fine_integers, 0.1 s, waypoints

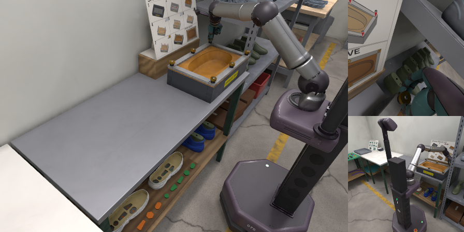R 684 -232 954, 1 0 -100, 32 -95 0, 17, tips 5 30 123, 25 60 124, 7 65 125, -10 40 59, -21 40 53. Base. Camera 58 1066 1509, 42 -64 -64, -81 -59 7
68417,-23229,95401,30984,5133,144,1711,471,3045,12295,2537,5996,12436,726,6514,12528,-963,4016,5891,-2121,4016,5298,0,0,0

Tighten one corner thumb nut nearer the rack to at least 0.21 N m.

68203,-23380,95548,31353,227,23,151,2659,6874,10385,2101,4363,11748,540,4399,11529,-966,4119,5664,-2114,4107,5166,-14,-2,1
